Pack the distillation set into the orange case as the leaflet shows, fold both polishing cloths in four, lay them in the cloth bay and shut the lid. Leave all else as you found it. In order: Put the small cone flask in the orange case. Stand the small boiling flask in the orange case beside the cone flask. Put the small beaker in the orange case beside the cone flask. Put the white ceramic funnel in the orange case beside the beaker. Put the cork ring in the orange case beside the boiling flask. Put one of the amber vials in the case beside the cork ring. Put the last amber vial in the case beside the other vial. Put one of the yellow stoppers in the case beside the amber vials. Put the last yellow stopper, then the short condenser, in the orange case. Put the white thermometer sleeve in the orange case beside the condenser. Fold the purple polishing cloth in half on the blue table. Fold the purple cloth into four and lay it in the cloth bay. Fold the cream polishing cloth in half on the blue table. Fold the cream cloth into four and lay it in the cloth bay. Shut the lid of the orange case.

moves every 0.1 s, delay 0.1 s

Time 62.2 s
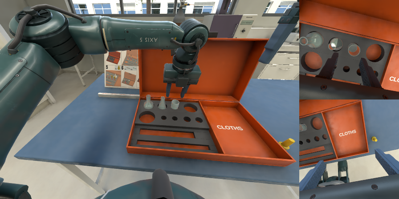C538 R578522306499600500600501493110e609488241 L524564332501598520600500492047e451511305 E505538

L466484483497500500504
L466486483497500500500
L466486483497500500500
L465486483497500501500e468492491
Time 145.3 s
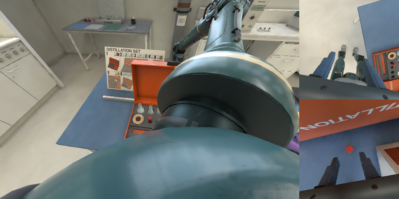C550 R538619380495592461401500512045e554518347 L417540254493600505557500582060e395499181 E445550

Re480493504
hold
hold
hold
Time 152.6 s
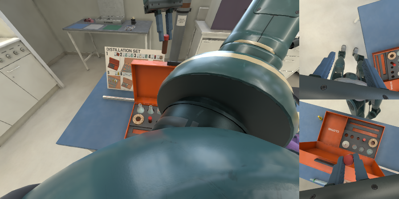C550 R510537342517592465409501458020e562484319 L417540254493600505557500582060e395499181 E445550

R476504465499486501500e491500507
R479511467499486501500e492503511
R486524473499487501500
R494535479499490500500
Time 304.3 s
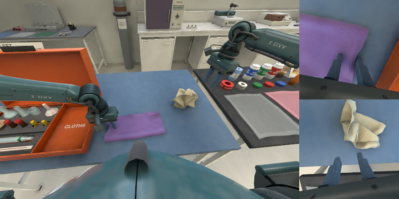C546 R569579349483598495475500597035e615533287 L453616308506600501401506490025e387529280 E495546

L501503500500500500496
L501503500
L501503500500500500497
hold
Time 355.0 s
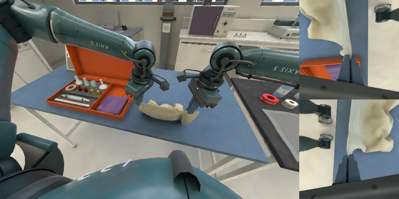C544 R537581312484599499490500600002e609528273 L487584325486599509444500417002e424506311 E514544

hold
hold
R500500499500500500490
R499502496 L499502496
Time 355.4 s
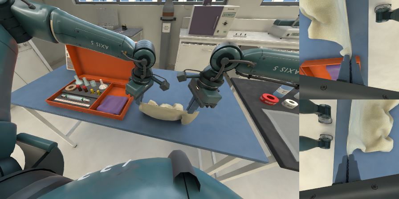C544 R537581312484599499490500600002e609528273 L487584325486599509444500417002e424506311 E514544

R498505492500499500500 L498505492500501500500
R497509487500498500500 L496507488500502500500
R496511484500497500500 L495509485500503500500
R496512483 L495510484500503500500
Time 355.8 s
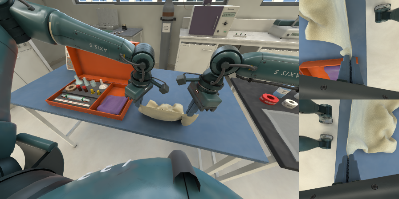C544 R537583309484599499489499599002e610529272 L486586322486599510443500418002e423507311 E514544

R496512483499498500500 L495511485500503501500
R496513484499498500500 L495512485500502501500
R497513485500498500500 L496513486500502500500
R497514485 L496514486
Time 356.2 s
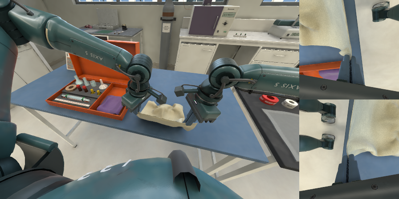C544 R535589302484599498486500599002e611531271 L484590315486598511440500420002e422508311 E514544

R497515486 L496515487
R497516487 L496516488
R497517487 L497516489
R497517488 L496516489
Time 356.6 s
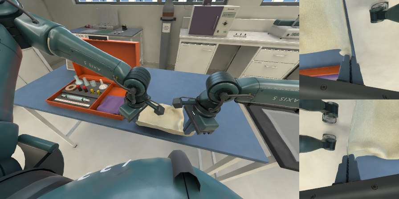C544 R533595296484599498486500599002e612534271 L483596310487599511439500421002e423510312 E514544

R497517488 L497517490
R497518489 L497517491e508505504
R498519490 L497518491
R498519491 L497518492
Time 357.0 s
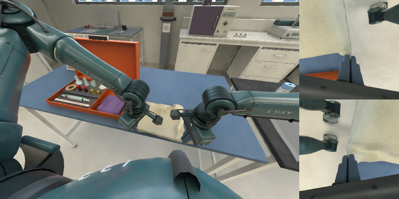C544 R532602291484599498486500599002e612538271 L482603305486599510439500421002e425513314 E514544

R498518492 L497518493
R499515494 L498515495
R500511496 L499511496e502512504
Re499499501 Le500509502
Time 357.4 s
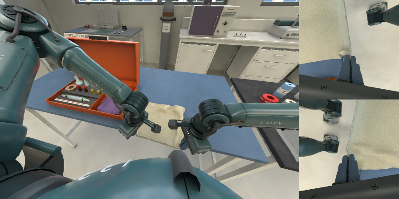C544 R531610288484599498486500599002e612542272 L481611302487599510439500421002e427517316 E514544

R500502499
hold
hold
hold
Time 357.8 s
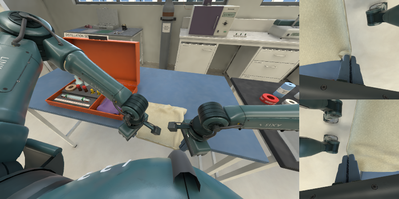C544 R531611287484599498486500599002e612542272 L481612301487599510439500421002e427518317 E514544

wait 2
R501495503 L500496503
R502491506 L500492506500499501500
R502486509500501499500 L500487508500498501500
R503484510500502499500 L501484510501498501500
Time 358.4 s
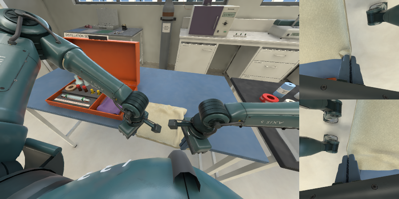C544 R531609288484599498486500599002e612541272 L481609303486598510440500420002e426518316 E514544

R503482511500502500500 L501483511501498500500
R503482512500502500500 L501483511500497500500
R503482513 L502483513
R503483514 L502484514
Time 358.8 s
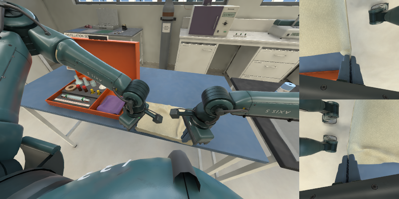C544 R532601293484599498489500599002e612537272 L482602307486598510443500418002e424514314 E514544

R503484515 L502484514
R503484515 L501484514
R503485515 L501486515
R504486516500501499500 L502487516
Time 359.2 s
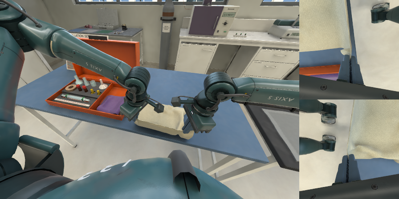C544 R533594299484599498489500599002e611534272 L483596313486598510443500418002e422512313 E514544

R504487517 L503488517500499501500
R504488518 L502488517
R504490519 L502490518
R504491520 L503491519
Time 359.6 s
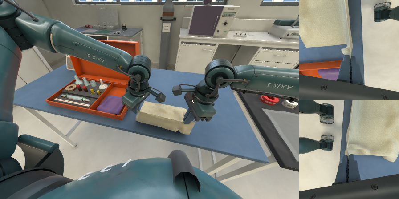C544 R534590305485599498490500600002e610532273 L484591319485598510443500418002e421510312 E514544

R504492521 L503493520e502497500
R505493520 L502494519e503497500
R504495516 L502495515
R503497511 L501496511
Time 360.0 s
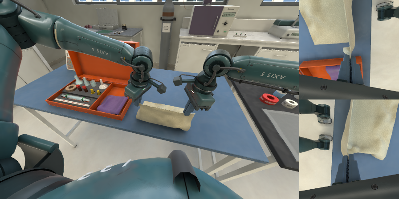C544 R536586314485599498490500600002e608531275 L485588328485598510443500418002e422510312 E514544

R502498506 L500498506
hold
hold
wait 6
R502502504 L500502505500499500500
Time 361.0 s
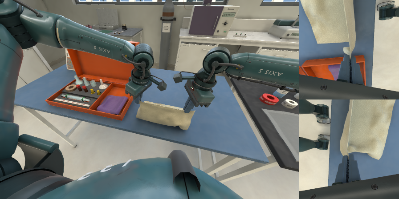C544 R536585316485599499490500600002e607531275 L485587330485598510443500418002e423510312 E514544

R503504509500502500500 L501503509500498500500
R504506513499504500500 L502505514500497500500
R504507516499505500500 L503506517500496500500
R504508518500505499500 L503507518500496500500
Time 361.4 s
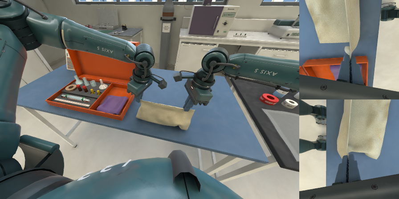C544 R537587320484599498494501600002e606532276 L486589334485598510446500416002e424511313 E514544

R504508518501504499500 L503508518500496500500
R505509517500504500500 L503509518500496500500
R504511516500503500500 L502510518500497500500
R504512516 L502511517
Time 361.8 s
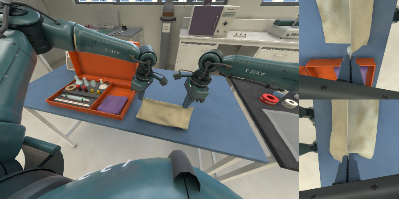C544 R538591328484599499500501600002e604534279 L488592341485598508451500413002e427514315 E514544

R504512515 L502511517
R504513515 L502512516
R504513515 L502513515
R504514514 L502514514
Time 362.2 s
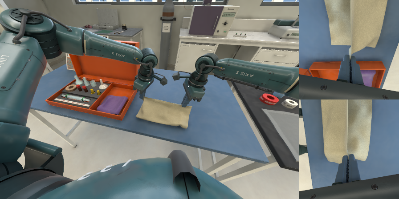C544 R539596334484599500500501600002e601537281 L489597347485599508452500413002e430517317 E514544

R504514513 L502514515
R504515513 L502514514
R504515513 L502514514
R504516512 L502515513
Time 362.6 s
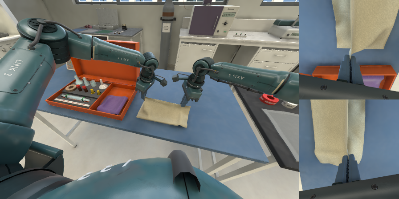C544 R541601339484599500501501600002e598540283 L490603353485599508451500413002e433522319 E514544

R504516511 L502516513
R504517510 L501517511
R503517508 L501517509
R502514506 L500514507
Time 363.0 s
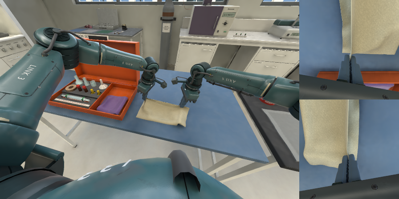C544 R541608344484599500501500600002e596544285 L491609358485599508452500412002e437526320 E514544

R502510504 L500511504
R502505502
L499502501
R501501500
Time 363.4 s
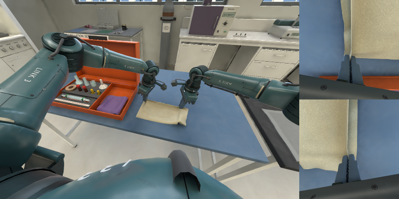C544 R542611345484599500501500600002e594546285 L491613359485599509451500413002e438529321 E514544

hold
R501501500500500499510 L499501501500499500510
R501500501500500499505 L499500502500499500505
R501499502500500500507 L499500503500500500509
R501498502500500500500 L500499503500500500500
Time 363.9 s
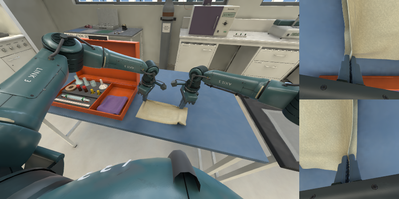C544 R542612345485599500501500600004e594546285 L491613359485598508452500412002e438529321 E514544

R501499502500500500512 L501499503500499500515
R501499503 L501498503
R500499503500500500505 L500498502500500500509
R500498503 L500498502
